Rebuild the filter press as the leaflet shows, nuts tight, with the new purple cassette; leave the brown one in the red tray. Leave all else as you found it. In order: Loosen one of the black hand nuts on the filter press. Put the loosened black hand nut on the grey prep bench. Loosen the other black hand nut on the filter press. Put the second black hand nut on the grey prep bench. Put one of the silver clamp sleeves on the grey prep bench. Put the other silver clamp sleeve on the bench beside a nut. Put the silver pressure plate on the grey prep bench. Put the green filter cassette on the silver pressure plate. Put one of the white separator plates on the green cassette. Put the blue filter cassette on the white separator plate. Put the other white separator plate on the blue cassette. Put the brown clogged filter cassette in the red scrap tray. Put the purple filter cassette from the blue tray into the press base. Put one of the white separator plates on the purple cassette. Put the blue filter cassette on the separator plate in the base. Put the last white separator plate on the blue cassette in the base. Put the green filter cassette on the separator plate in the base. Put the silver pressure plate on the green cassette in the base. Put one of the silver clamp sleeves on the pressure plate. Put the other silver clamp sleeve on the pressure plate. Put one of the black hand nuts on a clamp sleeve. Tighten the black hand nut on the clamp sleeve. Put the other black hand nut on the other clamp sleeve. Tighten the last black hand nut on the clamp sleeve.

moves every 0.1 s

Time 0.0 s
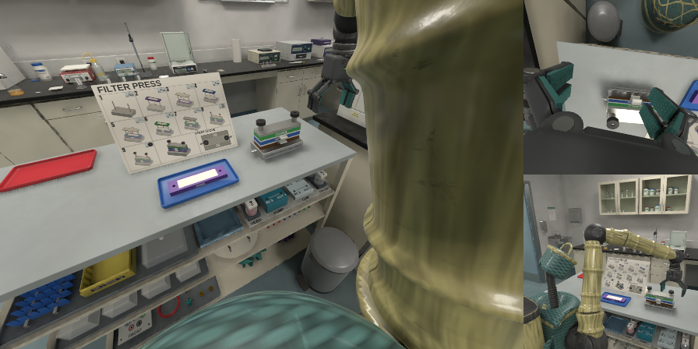C542 R556558397500600501405500468112e509463292 E481542

hold
E510501
E536505
E569509
E596512
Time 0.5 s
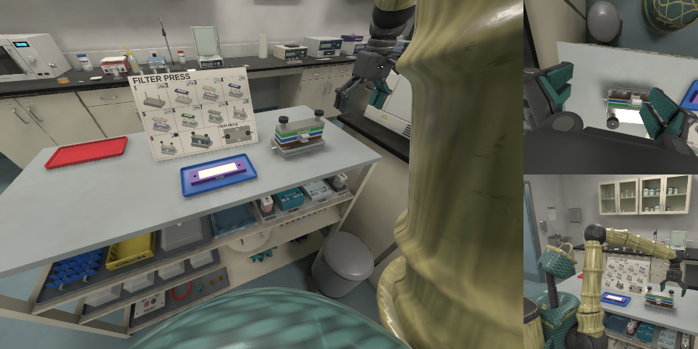C543 R583558385500600501401500485112e519462290 E491543

E606513
E595512
E565508
hold
hold
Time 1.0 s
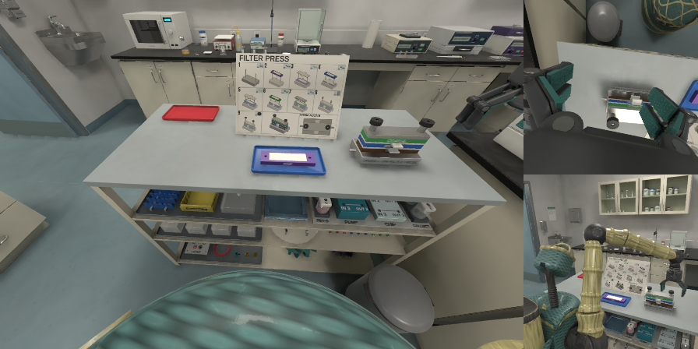C546 R635557341500600501403500524112e540462278 E514546

hold
hold
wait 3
R500498500
R500494500e500495500
R500489500e500489500
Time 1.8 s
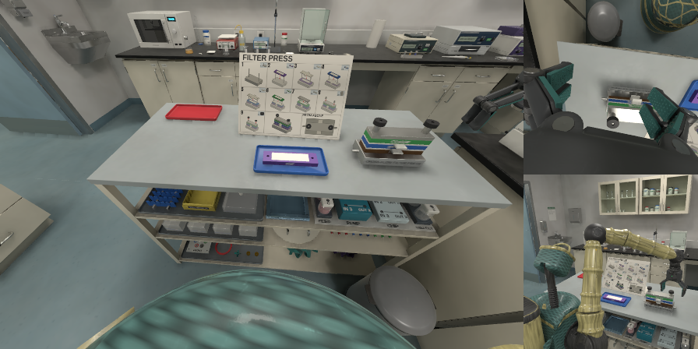C546 R636556340500600501403500525112e540462277 E514546

R499485500e500484500
R499482500e500481500
R500477500e500479499
R500473500e499478498
R499475499e499479499
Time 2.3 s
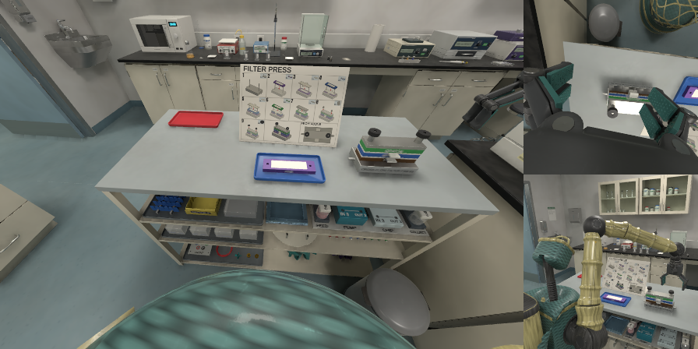C546 R636555340500600501403500525112e540461277 E514546

R499478500e500479500
R500480500e500479500
R500479500e500479500
R500479500e500479500
R500479500e500479500
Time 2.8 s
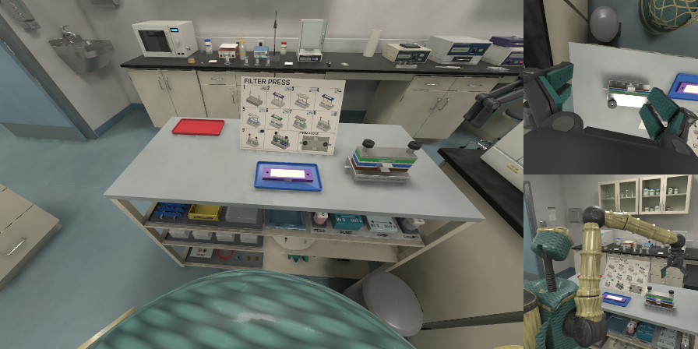C546 R636555340500600501403500525112e540461277 E514546

R500479500e500479500
R500480500e500479500
R499479500e500479500
R499479500e500479500
R500478500e500479500
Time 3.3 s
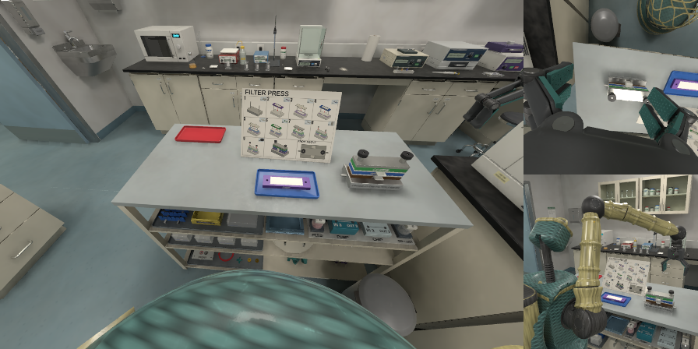C546 R636555340500600501403500525112e540461277 E514546

R500479500e500479500
R500479500e500479500
R499478500e500479500
R499480500e500479500
R500479500e500479500
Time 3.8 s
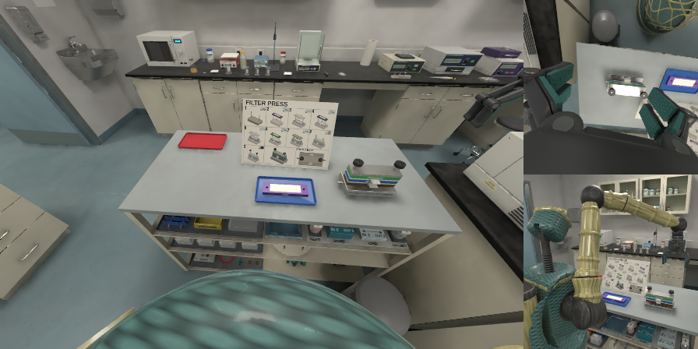C546 R636555340500600501403500525112e540461277 E514546

R500479500e500479500
R500478500e500479500
R499479499e500479500
R499479499e500479500
R500479500e500479500
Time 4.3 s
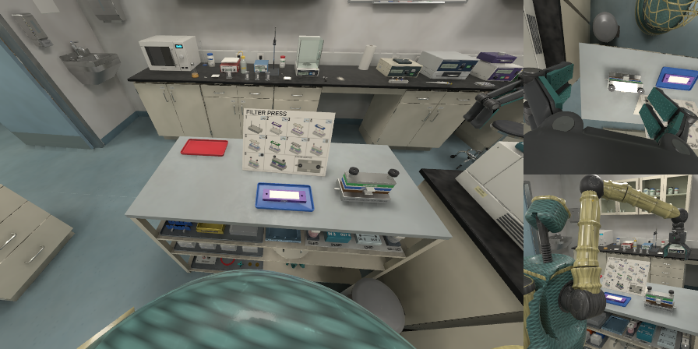C546 R636555340500600501403500525112e540461277 E514546

R500479500e500479500
R500482500e500480501
R499487500e501481502
R499491500e501487502
hold
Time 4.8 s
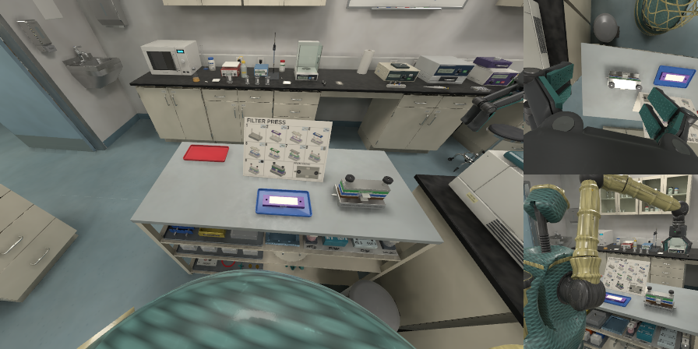C546 R636557340500600501403500525112e540462278 E514546

hold
R500499500
hold
hold
hold
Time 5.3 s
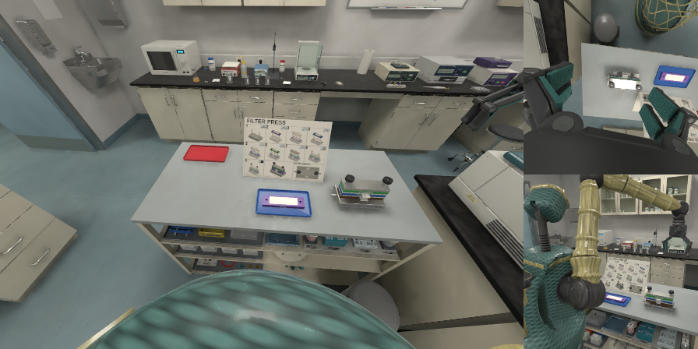C546 R636557340500600501403500525112e540462277 E514546

Re505497494
Re511493488
hold
hold
hold
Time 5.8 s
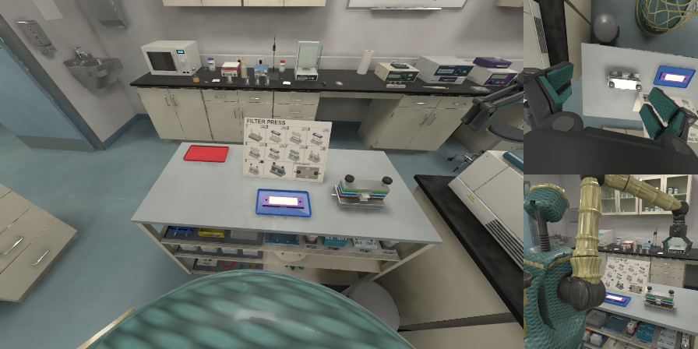C546 R636557340500600501403500525112e543460275 E514546

hold
hold
hold
B500500501
B500500505
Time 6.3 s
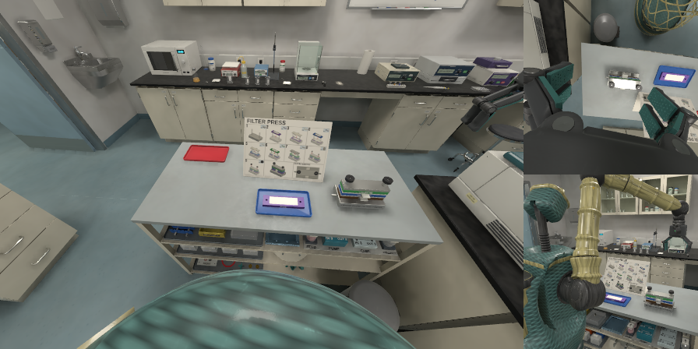C546 R636557340500600501403500525112e543460274 E514546

B500500511
B500500518
B500500524
R499499501 B500500531
R498499501 B500500537
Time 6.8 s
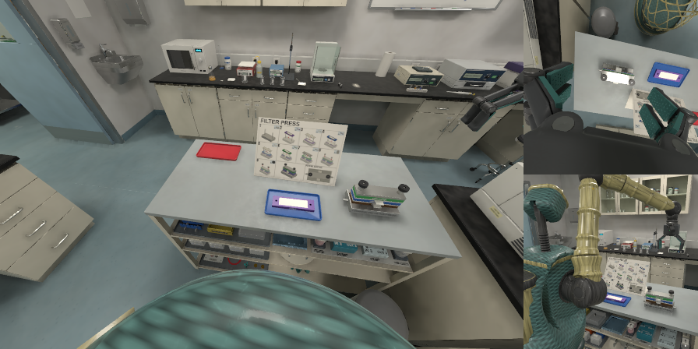C546 R636557340500600501403500525112e544460274 E514546

R498500501 B500500542
B500500547
B500500553
B500500558
R499499501 B500500563
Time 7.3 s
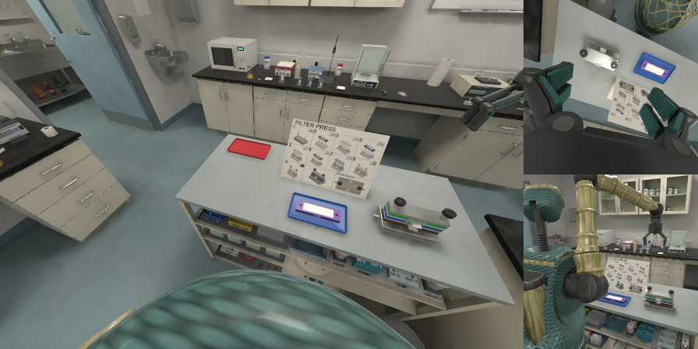C546 R636557340500600501403500525112e544460273 E514546

B500500567
B500500571
R499500500 B500500574
B500500577
B500500580
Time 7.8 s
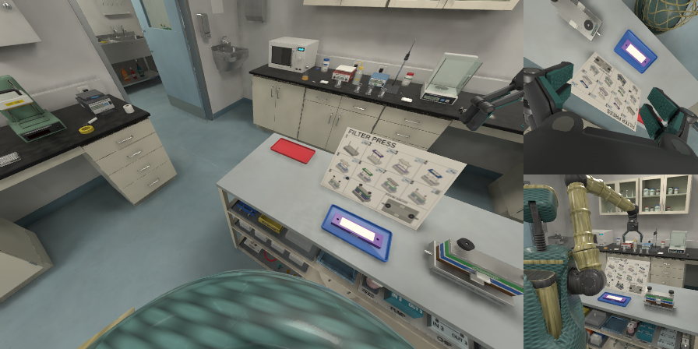C546 R635557341500600501403500525112e544460273 E514546

B500500583
B500500584
R499499500 B500500585
B500500586
B500500587
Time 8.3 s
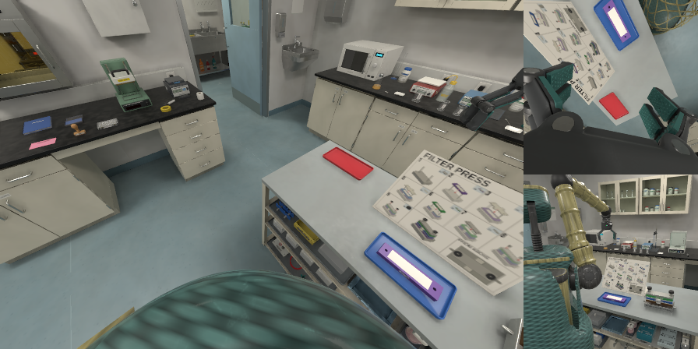C546 R635557341500600500403500525112e544460273 E514546

B500500586
B500500585
B500500584
B500500583
B500500581
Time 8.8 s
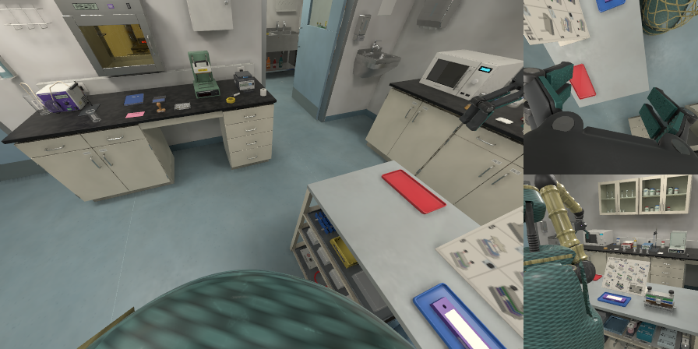C546 R635557341500600500403500525112e544460273 E514546

B500500578
B500500575
B500500572
B500500568
B500500564
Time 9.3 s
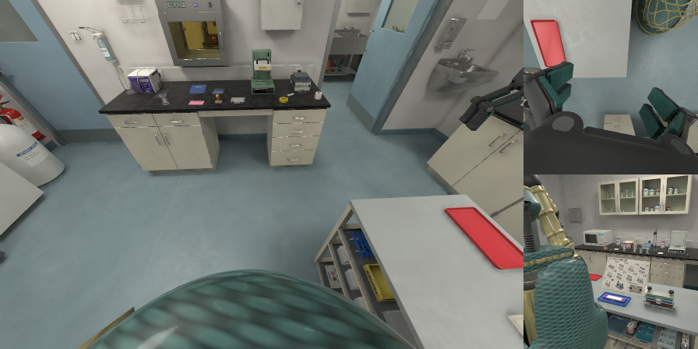C546 R635557341500600500403500525112e544460274 E514546

R500500499 B500500559
B500500554
B500500549
B500500544
B500500538
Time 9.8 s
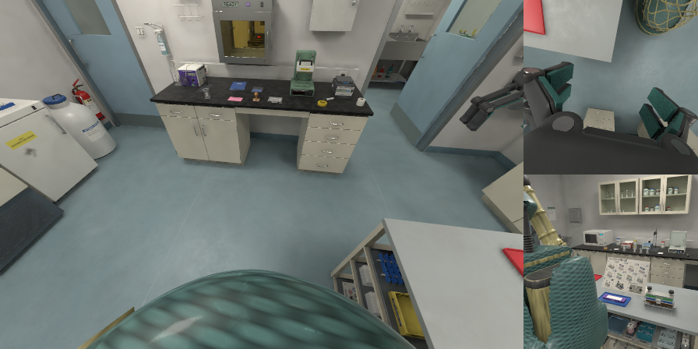C546 R635557340500600500403500525112e543460274 E514546

R500499499 B500500532
B500500525
R501500499 B500500519
B500500513
R501500499 B500500507
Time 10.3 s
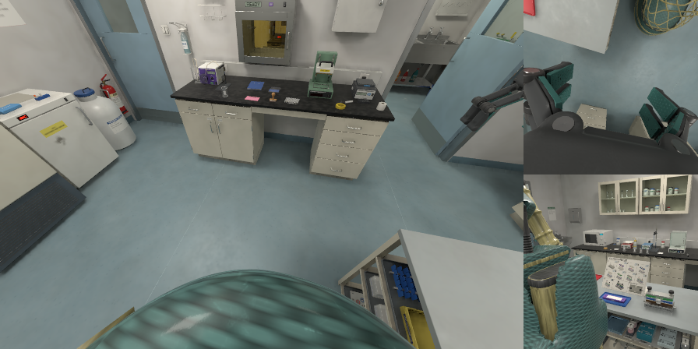C546 R636557340500600500403500525112e543460274 E514546

B502500499
B506500488
B512500476
R501501500 B518500465
B524499455
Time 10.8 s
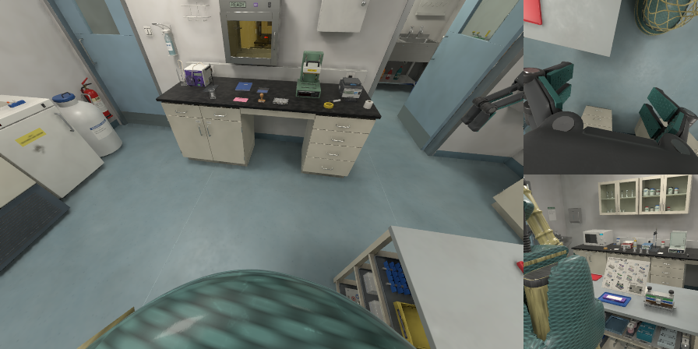C546 R636557340501600501403500525112e542460274 E514546

R501500500 B529499445
R501500499 B533498437
B537498430
R501500499 B540497426
B542497422
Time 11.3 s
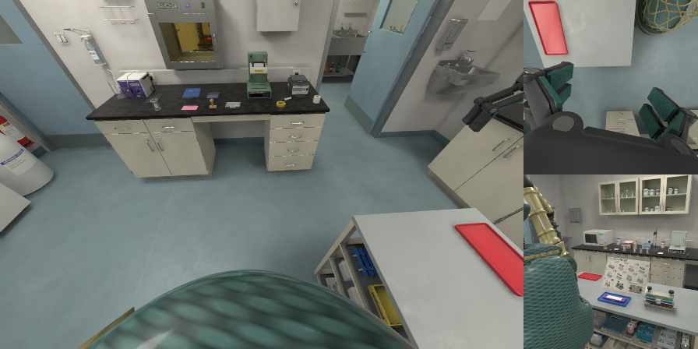C546 R636557339500600501403500525112e541460273 E514546

B543497422
B542497422
B541497423
B539497428
B536498433
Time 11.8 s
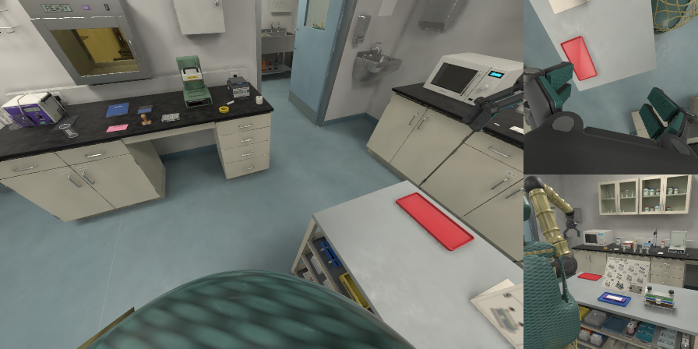C546 R636557339500600501403500525112e541460273 E514546

B532498441
R499499500 B528498448
B523499458
R499499500 B517499470
B511499481
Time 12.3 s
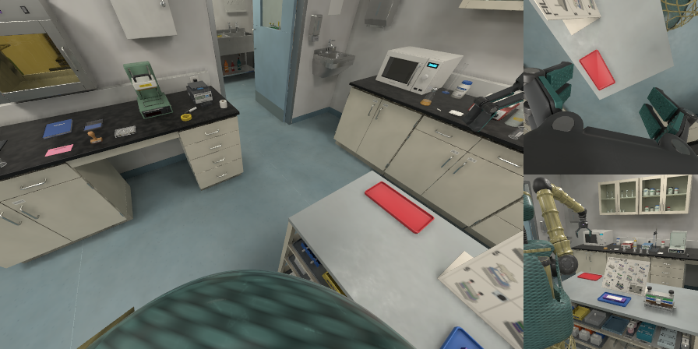C546 R636557340500600501403500525112e542460274 E514546

R497499500 B504499491
B500500493
B500500486
B500500476
B500500466
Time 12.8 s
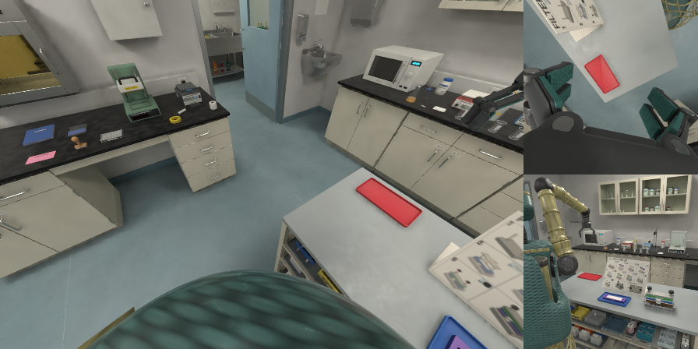C546 R636557340500600500403500525112e542460275 E514546

R501500499 B500499456
B499499447
R500499498 B499499440
B500499433
R501500499 B500499428
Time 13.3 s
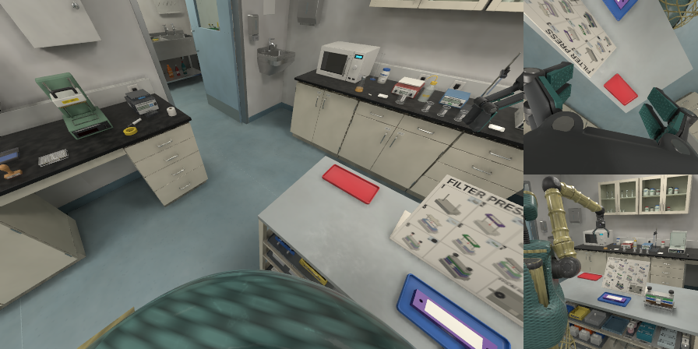C546 R636557340500600501403500525112e542460275 E514546

B500499424
B500499421
B500499419
B499499418
B499499419
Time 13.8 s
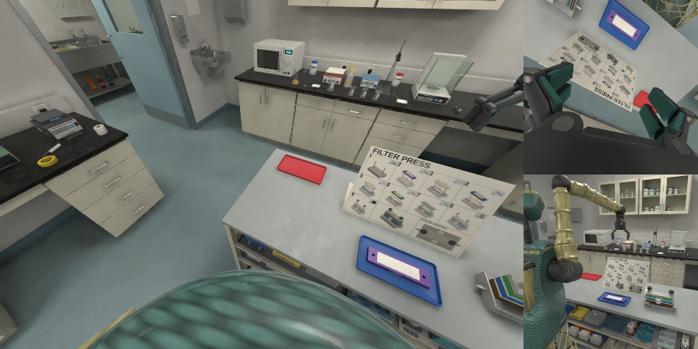C546 R636557339500600501403500525112e542460275 E514546

B500499421
B500499425
B499499431
B499499437
B499499443
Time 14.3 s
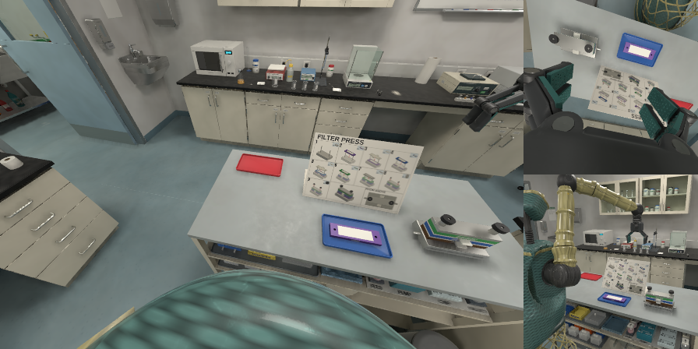C546 R636557340500600501403500525112e542460275 E514546

B500499451
R499500501 B500499460
R498500502 B499499470
B499499480
B499499490
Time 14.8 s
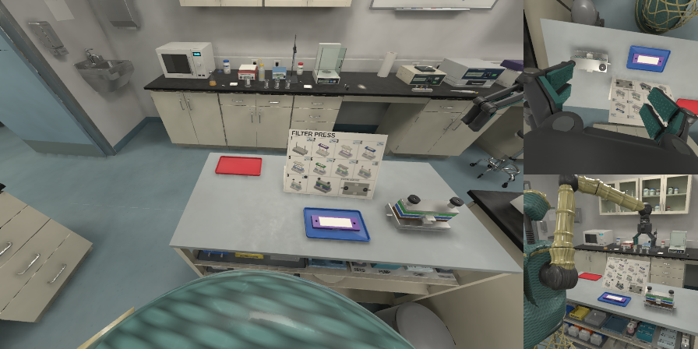C546 R636557340500600501403500525112e543460274 E514546

R499500501
R499500502
hold
hold
B500500500
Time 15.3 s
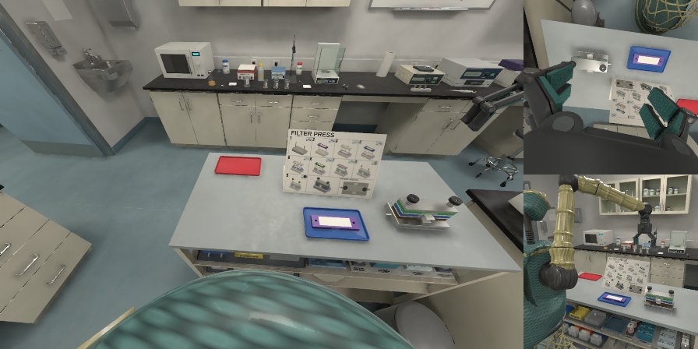C546 R636557340500600501403500525112e543460274 E514546

E487499
E461497
E429495
E408494
E406494
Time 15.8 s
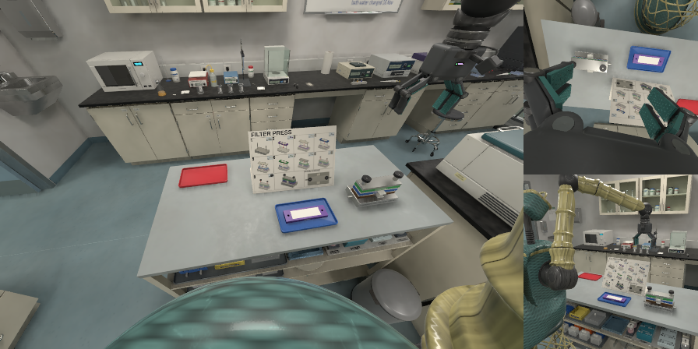C545 R600557374500600501400500496112e529460285 E497545

E428495
hold
hold
hold
hold
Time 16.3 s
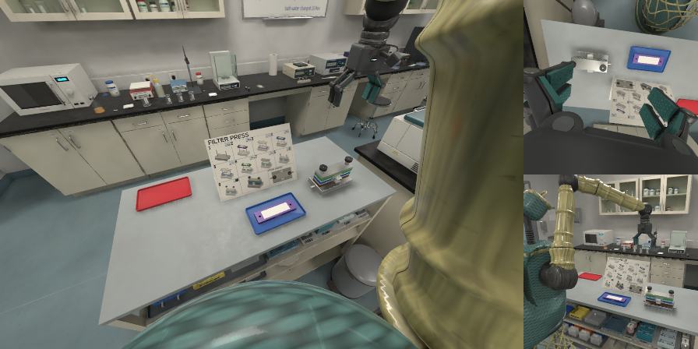C544 R570558391500600501403500477112e519460290 E486544

hold
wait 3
R500501500500501500500
R501503500499502500500e503500502
R501505499498503500500e507499503
R502507499498504500500e509499503
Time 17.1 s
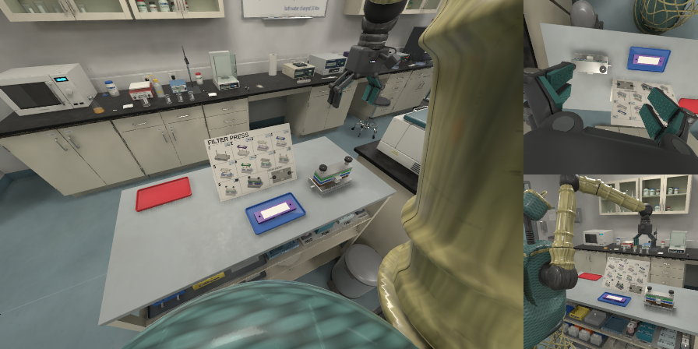C544 R571559391500600499402500480112e520460290 E486544

R503509499498505499500e510499505
R503512499497507499500e513499506
R503514499496508499500e515499508
R505515499496509499500e518499509
R505516499496510499500e520499509
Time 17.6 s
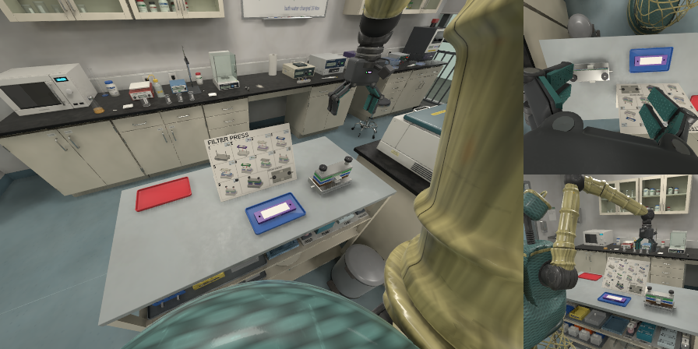C544 R573566391501600493400501494112e527460294 E486544

R505518498496510498500e522500509
R505519498496511498500e523500510
R505520499496512497500e526500511
R505521499496513497500e528501512
R505522499496513497500e529503512
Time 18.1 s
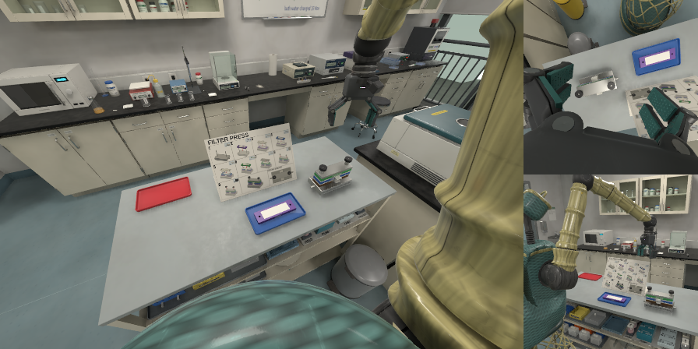C544 R576577390503599484402505517112e540460300 E486544

R504522499496514496500e530504513
R503523499496514496500e532504513
R503523500497514496500e533505513
R503523501498514495500e534506512
R502522501499515495500e535507511
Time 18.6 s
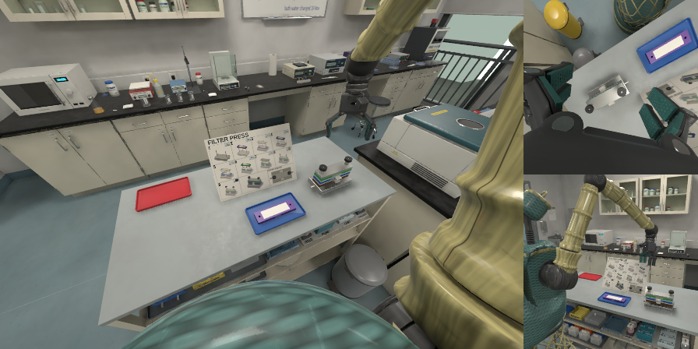C544 R577590390506597477410515541112e557463307 E486544

R501522502500515495500e536508511
R501522503501515495500e537510511
R500521504501515495500e537511511
R499520504502515496500e536512510
R499519505503515496500e536513509
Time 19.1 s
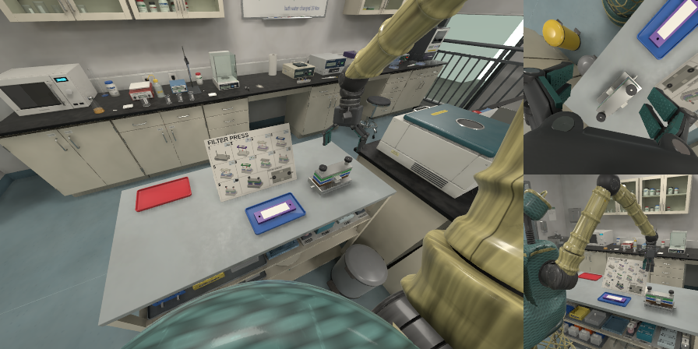C544 R578602392508597477427521565112e576468313 E486544

R498518505503515496500e536515508
R497517506504514497500e535515508
R497516507504514497500e534516507
R497515507505515497500e533516506
R496514508505515498500e531517505
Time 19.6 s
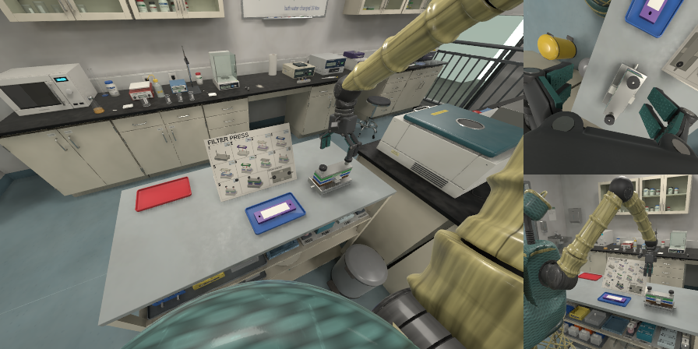C544 R576610396508598482450520584112e594477317 E486544

R495512508505514499500e530516504
R496511508506514499500e529516503
R496509508506514500500e528516502
R495508508505513500500e526516502
R495507508505512500500e524516502
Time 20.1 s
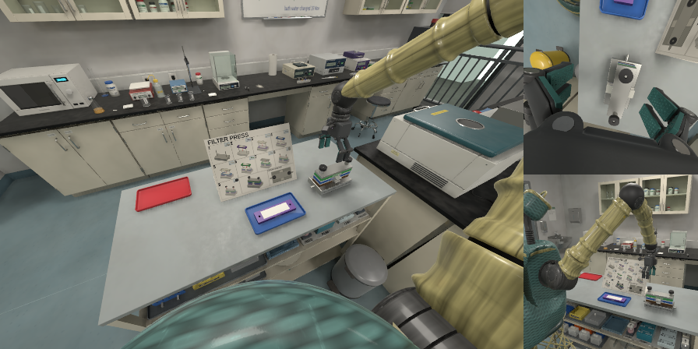C544 R574616401505599489473512596112e609485319 E486544

R495506508505511501500e522515501
R496505507505511501500e520514500
R497504506504510501500e518513500
R497503506504509501500e516511500
R497502506504508501500e514510500
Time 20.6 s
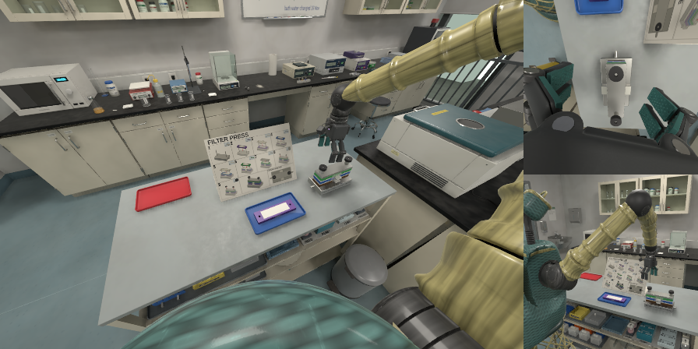C544 R573618405502600496492504600112e619493320 E486544

R497502504503507501500e512509500
R497501503502505501500e510507499
R498500503502504501500
R499500502502503501500e506504499
hold
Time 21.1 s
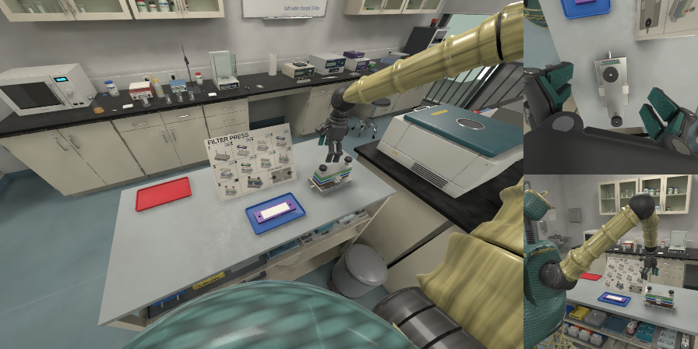C544 R572619406500600500500500600112e623496320 E486544

hold
hold
R499500500
hold
R499501500500502500460
R500509500500513500460
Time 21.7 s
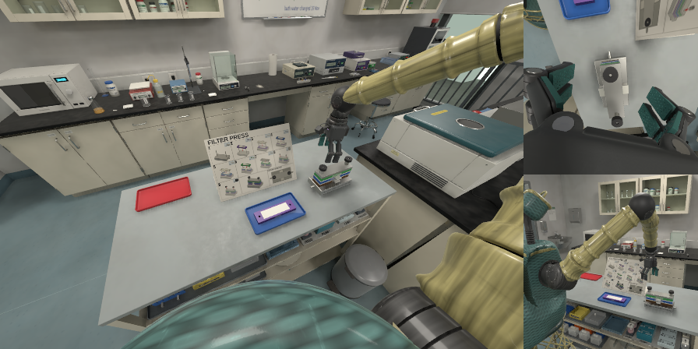C544 R572620407500600500503500600102e623496320 E486544

R501520500500524500460e484496510
R501530499500525499460e483499515
R500535499500520499480e483503518
R500531500500512500500e488506517
R500525500e494508513
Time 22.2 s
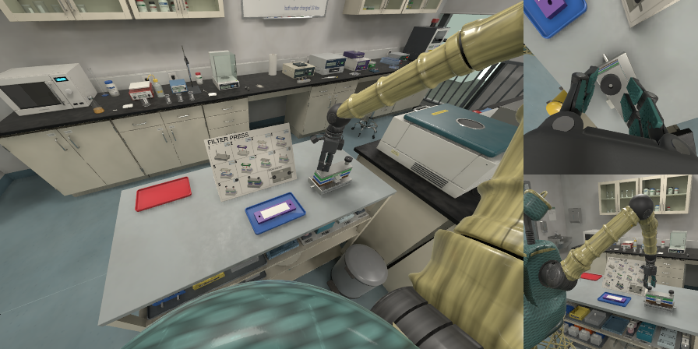C544 R572635406500600499537500593050e615497328 E486544

R500514499e498505507
hold
hold
hold
hold
hold
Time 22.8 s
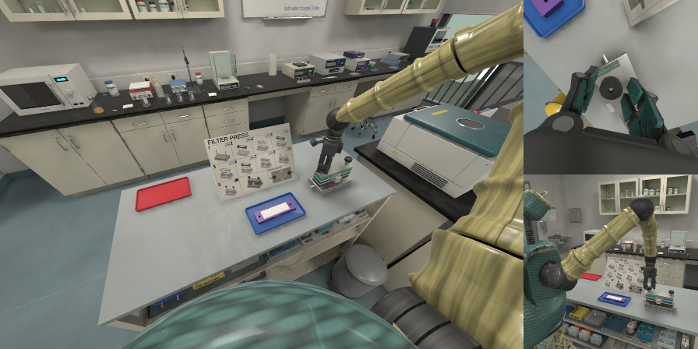C544 R572638406500600500537500593050e615498330 E486544

R500500500500500500460
R499500500500500500460
R499499500500500500460
R499499499500500500490
R499499499500489500490
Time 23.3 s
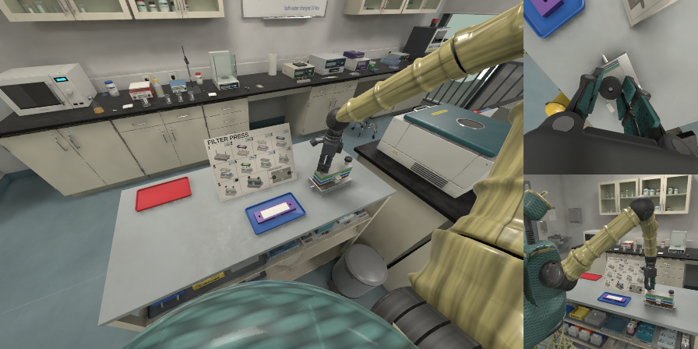C544 R572638406500600500535500594033e615498330 E486544

R499499499500468500490e521514498
R499499499500451500500e532522496
R499499500500444501500
R499499500500443501500e531527496
R499499500500443501500e530528496
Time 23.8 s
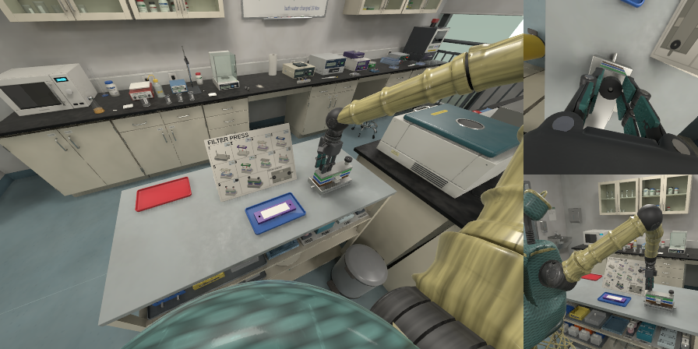C544 R572638406501600500447500585033e628508328 E486544

R499499500500444501500e527527496
R499499500500444501500e523526497
R499499500499444501500e520524498
R499499500499445500500e518522498
R499499500500446500500
